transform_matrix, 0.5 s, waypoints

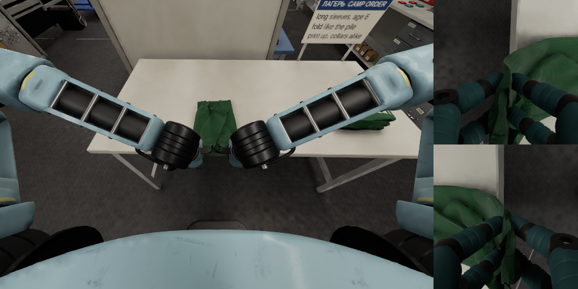R 351 -65 114, 42 0 -91, -91 0 -42, 0, tips 19 -7 132, 19 9 133, -19 8 134, -19 -8 133. L 351 70 113, 42 0 -91, 91 1 42, 0, tips 18 9 130, 19 -7 130, -19 -8 130, -19 8 130. Base. Head 0 57. Camera 123 0 529, 54 0 -84, 0 -100 0
right matrix: 0.001 -0.908 0.419 0.351 -1.000 -0.001 0.001 -0.065 0.000 -0.419 -0.908 0.114; gripper: 0.000; thumb: 0.019 -0.007 0.132; index: 0.019 0.009 0.133; middle: -0.019 0.008 0.134; ring: -0.019 -0.008 0.133
left matrix: -0.004 0.908 0.419 0.351 1.000 0.005 -0.001 0.070 -0.003 0.419 -0.908 0.113; gripper: 0.000; thumb: 0.018 0.009 0.130; index: 0.019 -0.007 0.130; middle: -0.019 -0.008 0.130; ring: -0.019 0.008 0.130
base: 0.000 0.000 0.000
head: 0.000 1.000

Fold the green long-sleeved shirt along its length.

right matrix: 0.001 -0.985 0.175 0.324 -1.000 -0.001 0.000 -0.061 0.000 -0.175 -0.985 0.155; thumb: 0.019 0.021 0.114; index: 0.019 -0.031 0.103; middle: -0.019 -0.033 0.102; ring: -0.019 0.033 0.102
left matrix: -0.005 0.984 0.179 0.323 1.000 0.005 0.001 0.074 0.000 0.179 -0.984 0.154; thumb: 0.018 -0.013 0.117; index: 0.019 0.025 0.107; middle: -0.019 0.025 0.107; ring: -0.019 -0.024 0.107
